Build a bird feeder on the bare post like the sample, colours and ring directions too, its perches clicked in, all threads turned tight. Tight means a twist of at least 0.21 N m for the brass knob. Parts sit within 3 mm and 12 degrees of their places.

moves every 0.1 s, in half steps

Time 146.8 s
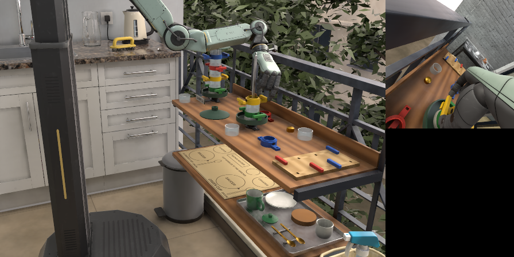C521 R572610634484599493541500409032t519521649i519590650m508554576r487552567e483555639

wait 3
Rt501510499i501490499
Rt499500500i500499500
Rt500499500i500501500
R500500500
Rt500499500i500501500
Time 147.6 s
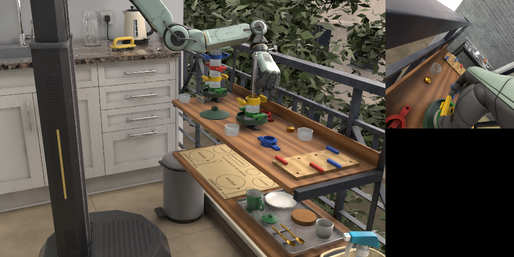C521 R572610634484599493541500409035t519519649i519592650m508554576r487552567e483555639

Ri500501500
Rt500496500i500505500m500500501r500500501
Rt500494500i500507500m500499506r500498506
Rm500498509r500497508
Rt501498500m500498509r500497508
Rm500500507r500499506
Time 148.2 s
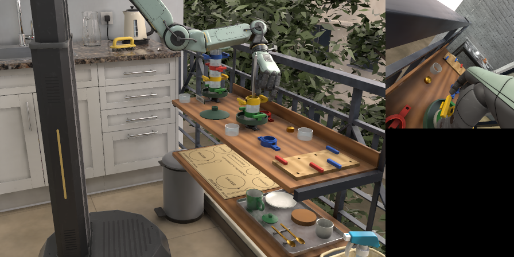C521 R572610634484599493541500409044t519513649i519599650m508552585r487548575e483555639

Ri501500500r500500504
R500494500m500500503r500500503
R498484500
R498480502r500500501
R498482502498500500500
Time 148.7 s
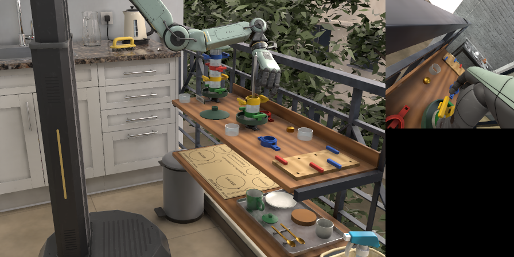C521 R572607634484599493541500409043t520513649i520599650m508552590r487548580e482555639

R498486500
hold
hold
hold
Rt500504500i500496500
Rt500507500i500493500
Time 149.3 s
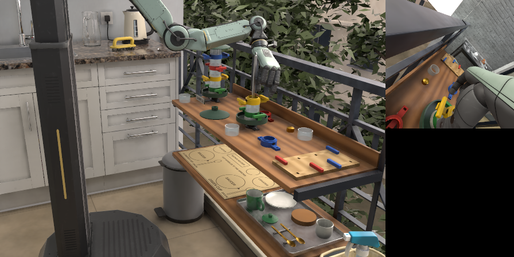C521 R571606634484598492541499409042t520514649i520598650m508552590r487548580e482555639

Rt500510500i500490500
Rt500511500i500489500
Rt499510500i500489500
Rt500510500i500495500
Rt500503500i500495500
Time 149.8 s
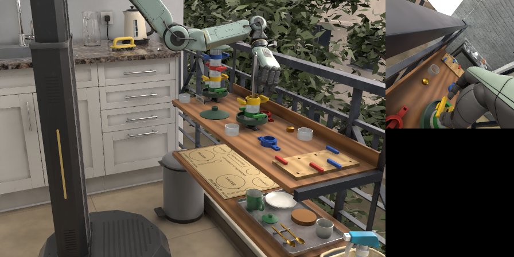C521 R571606634484598492541499409020t519529649i520583650m508552590r487548580e482555639

Rt500503500i500496500
Rt501505499i501494499m500500499
Rt502522494i503479494m500500497r500501497
Rt500501500i500499500m499500500r500501500
Ri499506501r500500501
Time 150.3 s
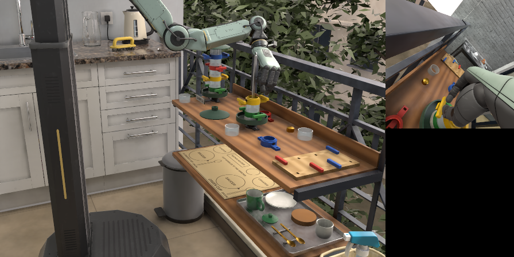C521 R572606634484598492541499409000t521544646i522568647m508552588r487549578e482555639

Ri498511503
hold
hold
hold
R500510500
R500520500
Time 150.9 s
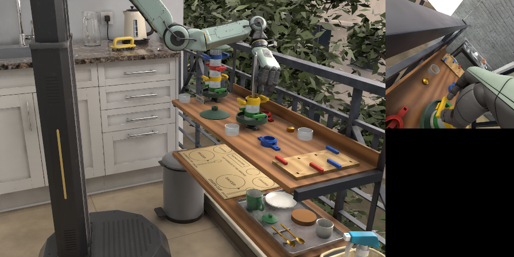C521 R572606634484599492541499409014t519533649i520579650m508552589r487549580e482555639

R500524500
R500524500i500501500
R498534500
R496540499502500502500
R496540499
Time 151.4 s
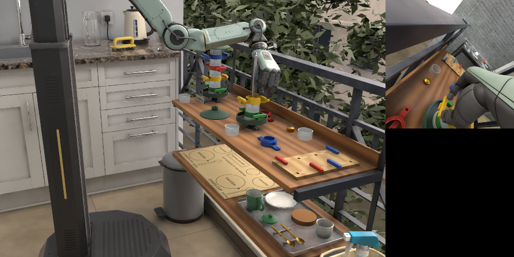C521 R572608634486599493540499409014t518533648i520579649m508552589r487549580e483555639

Rt502500500
Rt502505499i500497500r500500499
Rt503513498i502490498m500500497r500500497
R496538499t503517496i502487496
R496524499t502508498i501495498
R496508499t502491500i499512501m500500501r500500501
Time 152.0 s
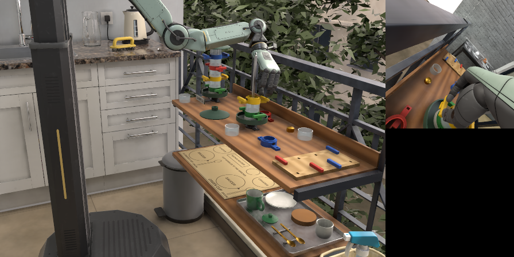C521 R572609635485599494541500409005t518537647i522570647m508552587r487549577e483555639

R497490493t502477502i498528503m500500503r500500503
R499474494t502475502i498528503
R508466493i499519500
R519468490501500496500t500495500i499505500
R534478477501498494500i500499500
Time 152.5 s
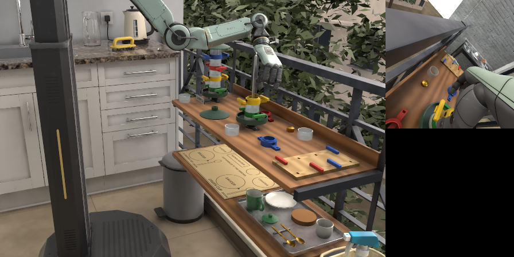C521 R574602633485599494541500409046t520512649i519602650m508552589r487549580e484554638

R547486463504494491500
R555490444507494487500
R556494430508492483500
R548498418510490480500
R538502410511490476500
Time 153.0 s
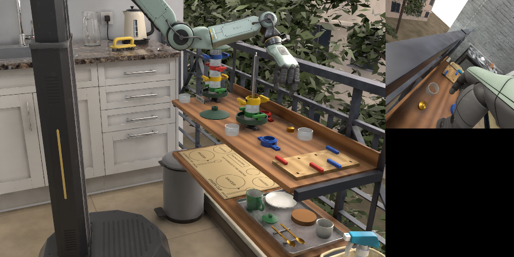C521 R588600617498600500547501412044t520513649i520599650m508552589r487549580e487554630

R526508407512490472500
R517516412514490472500
R509528428516492473500
R506540444514494474500
R504554462513498476500
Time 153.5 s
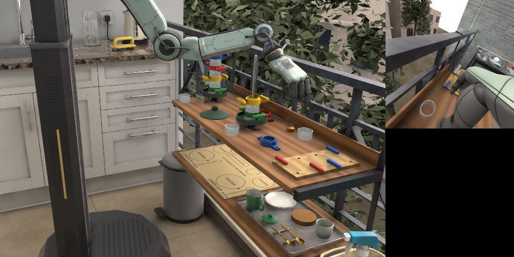C521 R594606597521597514554500416044t519513649i520599650m508552589r487549580e477561617

R507566477513500476500
R506570491513500478500
R504564501510500482500
R503550505507502487500
R501536506506502491500
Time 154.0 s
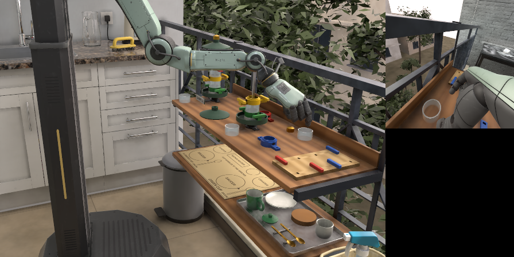C521 R597622594536590523554500416044t519513649i520599650m508552589r487549580e471564615

R499520504
hold
hold
R514508511
R530516521
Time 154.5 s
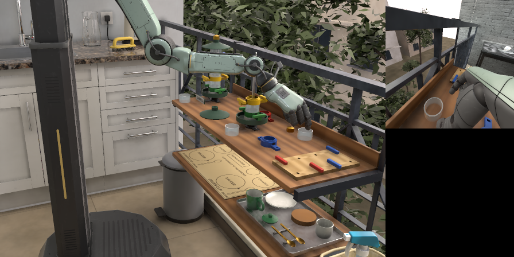C521 R598625596538589525554500416044t519513649i520599650m508552589r487549580e472563615

R540520525
R536524524
R521530515
R507534506
R500530500
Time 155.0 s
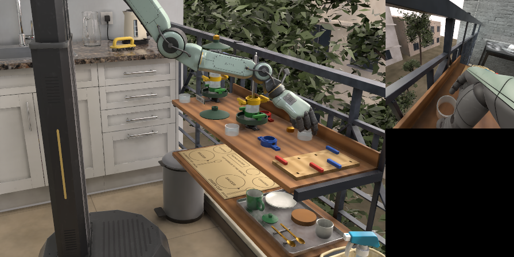C521 R605633600538589525554500416044t519513649i520599650m508552589r487549580e482557616

R500524500
R500514500
R500504500
hold
hold
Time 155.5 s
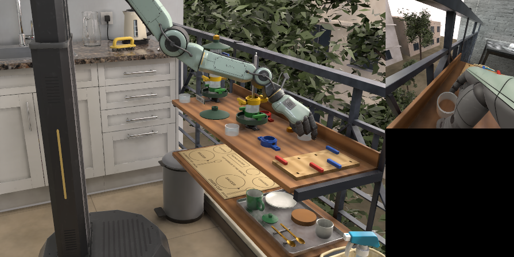C521 R605636600538589525554500416044t519513649i520599650m508552589r487549580e484556616

R500500500t500504500i500497500
Rt500505500i500495500
Ri500495500
Rt500504500i500495500
Rt500504500i500495500
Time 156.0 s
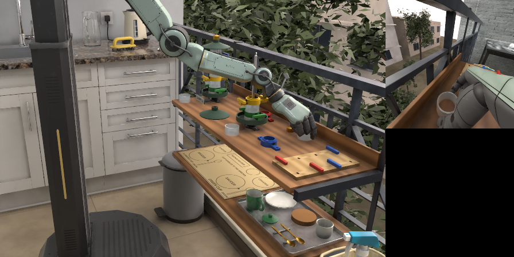C521 R605636600538589525554500416036t520518649i520594650m508552589r487549580e484556616

Rt500504500i500495500
Rt500504500i500495500
Rt500502499i500497499
Rt501509499i501491499m500500497r500500497
Rt501516497i502484497m500500496r500500496
Rt501518497i502483497
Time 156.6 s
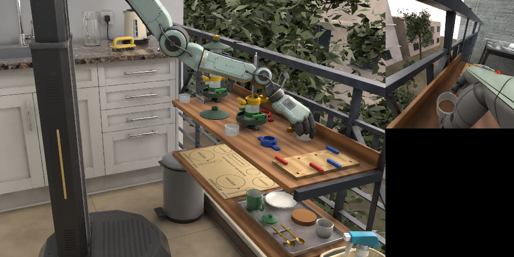C521 R605636600538589525554500416030t520521649i520589650m508552586r487549577e484556616

Rt501519497i502482497m500500496r500500496
Rm500500496
Rr500500497
Rm501500496r500501497
R500488500
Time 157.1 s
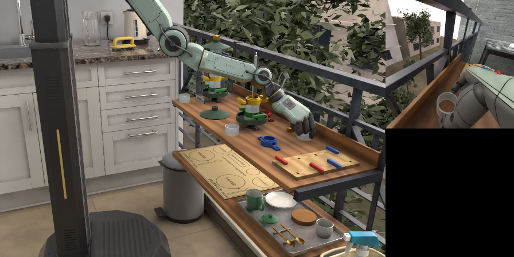C521 R605636600538589525554500416030t520522649i520589650m508552581r487549572e484556616

R500470500m500500496r500501497
R495454497
R485440493500498500500m500501497r500501497
R476430489500496500500
R470426487500496500500
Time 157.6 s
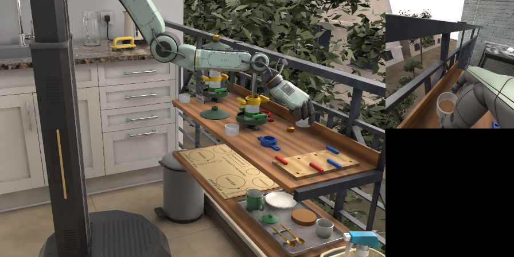C521 R602620599538589525555500417031t520522649i520589650m508553576r487551568e476561616

R464424488500496500500m500501499r500501499
R460416495
R458408505
R459406518
R459408528500502502500
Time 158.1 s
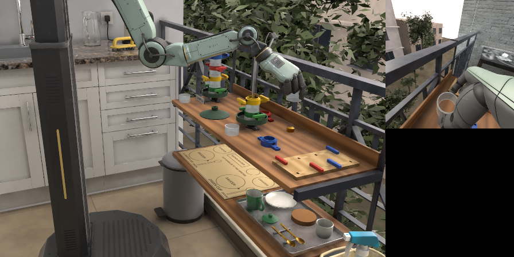C521 R590596600538589525556499417031t520522649i520589650m508554575r487552567e465567616

R461408537500504502500
R460412543502506502500
R459416548502506500500
R458418552500506500500
R453422555500506502500
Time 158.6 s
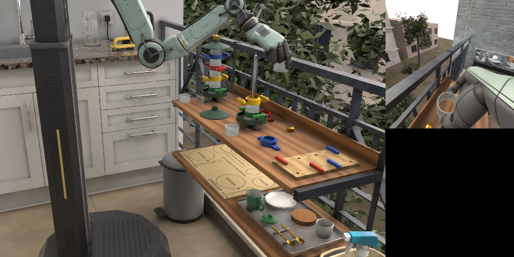C521 R578572612540589523551499414031t520522649i520589650m508554575r487552567e463568621

R449426555500506502500
R447432554502506502500
R444440551502506502500
R446454544
R452470535500502502500
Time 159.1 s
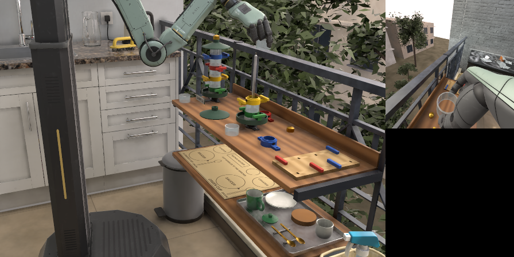C521 R563556626541589521547499412031t520522649i520589650m508554575r487552567e462568627

R464490525
R476510515
R488530508
R498548502
R500568500
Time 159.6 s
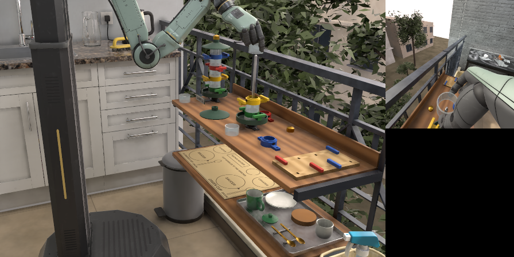C521 R559564628540589521546500411031t520522649i520589650m508554575r487552567e456570628

R500580500
R498588500
R498590500
R500590500500502498500
R500588500
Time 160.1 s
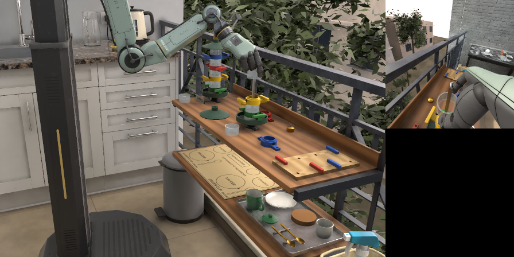C521 R559588629540589521546500411031t520522649i520589650m508554575r487552567e443573625

R498580500
R498568500
R500552500
R500534500
R500516500
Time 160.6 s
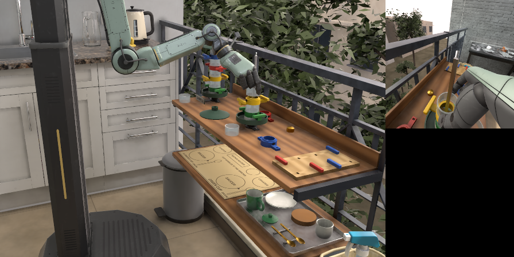C521 R559603628541589520546500411031t520522649i520589650m508554575r487552567e437574623

hold
hold
R498500500
R500504500
R500506500
R500508500
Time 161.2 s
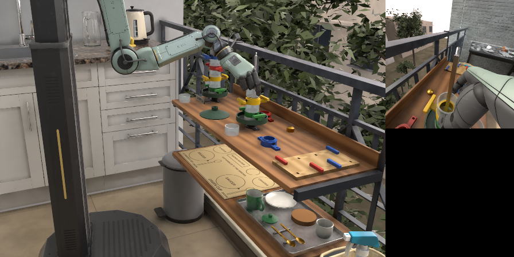C521 R559604628541589520546500411031t520522649i520589650m508554575r487552567e436574623

R500510500
R500510500
R500508500
hold
R500502500
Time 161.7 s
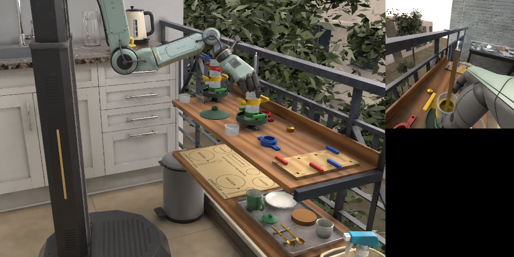C521 R559606628541589520546500411031t520522649i520589650m508554575r487552567e436574623

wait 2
Rt500514498i502486498
Rt500505499i501495499
Rt500499500i500501500
hold
Rt500499500
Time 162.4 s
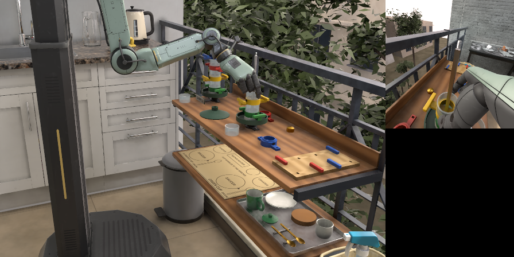C521 R559606628541589520546500411034t519520649i520591650m508554575r487552567e436575623

Ri500501500
Rt500497500i500503500
Rt500494500i500507500m500499504r500499503
Rm500499507r500499506
Rt500497500i500503500m500500507r500499506
Rm500500507r500499507
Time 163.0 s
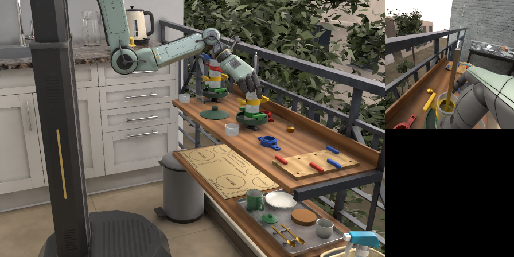C521 R559606628541589520546500411042t519514649i520598650m508553582r487550573e436574623

Rt500501500m500500507r500499506
Rr500498505
Rr500499503
Rm500500501
R498498500t500498500i500502500
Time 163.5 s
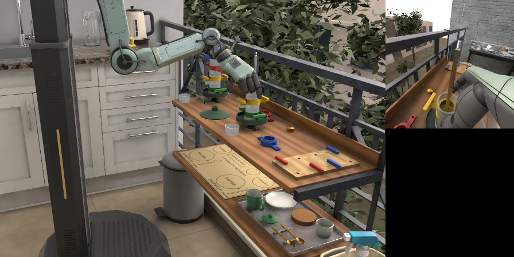C521 R559606628541589520546500411041t519515649i520598650m508553589r487548580e436575623

R493484496500504500500
R483470494500508500500
R473460500500510498500
R465458513500514498500
R461464528502516498500
